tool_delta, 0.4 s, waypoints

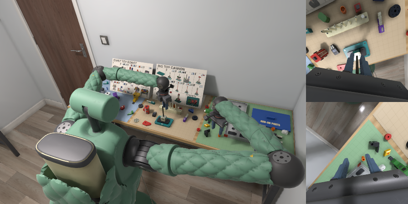R 304 946 862, 0 100 0, -50 0 87, 50. L -3 927 1099, 3 100 2, 52 0 -86, 18. Camera 1058, -6 62 78, 99 10 0

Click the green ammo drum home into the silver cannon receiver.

R500500500500500499500 L569450505498514523512
